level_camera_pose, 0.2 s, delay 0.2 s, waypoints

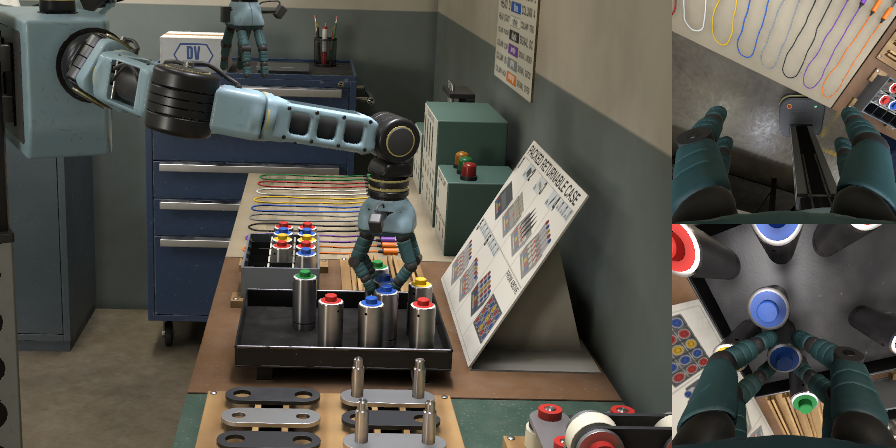R 87 499 1548, 0 100 0, -97 0 24, 14, tips 19 -14 131, 19 15 131, -19 17 132, -19 -16 131. L -181 266 2235, 0 100 0, 44 0 -90, 112, tips 19 66 131, 19 -66 131, -19 -66 131, -19 66 131. Base. Camera 603, 1 26 97, 100 -3 0
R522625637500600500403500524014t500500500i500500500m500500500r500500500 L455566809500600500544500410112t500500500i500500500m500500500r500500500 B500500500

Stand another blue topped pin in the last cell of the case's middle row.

R522622637500600500403500524000t499508496i500485494m500486494r500514494
